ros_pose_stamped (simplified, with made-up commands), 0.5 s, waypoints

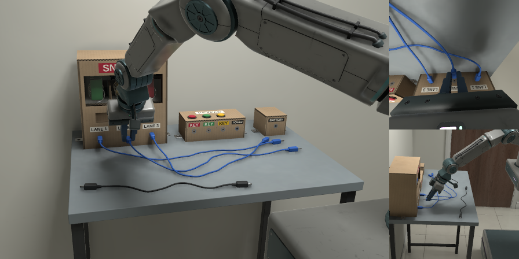R 716 360 54, 49 3 -87, -6 100 0, 12. Camera -286 460 441, 90 -26 -34, -26 -96 3
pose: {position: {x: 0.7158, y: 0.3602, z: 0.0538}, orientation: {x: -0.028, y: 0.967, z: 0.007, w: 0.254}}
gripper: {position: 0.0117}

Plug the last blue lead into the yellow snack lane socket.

pose: {position: {x: 0.7211, y: 0.3601, z: 0.0434}, orientation: {x: 0.001, y: 0.966, z: -0.003, w: 0.258}}
gripper: {position: 0.0000}
